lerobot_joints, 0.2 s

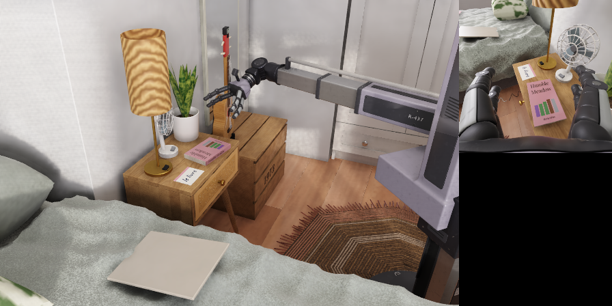R joints -28 141 164 67 -86 2, 654 576 150, -36 84 -39, 92 39 0, 126, tips 18 -74 147, 18 74 147, -18 74 147, -18 -74 147. Torso joints 517. Camera -766 1045 820, 81 -29 -51, -34 -94 -1
{"j1.pos": -28.0, "j2.pos": 140.8, "j3.pos": 164.3, "j4.pos": 66.7, "j5.pos": -85.6, "j6.pos": 1.8, "grip.pos": 100, "thumb_x.pos": 18.4, "thumb_y.pos": -73.8, "thumb_z.pos": 146.7, "index_x.pos": 18.4, "index_y.pos": 73.7, "index_z.pos": 146.7, "middle_x.pos": -18.4, "middle_y.pos": 73.7, "middle_z.pos": 146.7, "ring_x.pos": -18.4, "ring_y.pos": -73.6, "ring_z.pos": 146.7, "t1.pos": 517.0}

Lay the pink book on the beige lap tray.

{"j1.pos": -27.9, "j2.pos": 140.8, "j3.pos": 164.2, "j4.pos": 67.5, "j5.pos": -85.7, "j6.pos": 1.7, "grip.pos": 100, "thumb_x.pos": 18.4, "thumb_y.pos": -73.8, "thumb_z.pos": 146.7, "index_x.pos": 18.4, "index_y.pos": 73.6, "index_z.pos": 146.7, "middle_x.pos": -18.4, "middle_y.pos": 73.6, "middle_z.pos": 146.7, "ring_x.pos": -18.4, "ring_y.pos": -73.6, "ring_z.pos": 146.7, "t1.pos": 489.7}
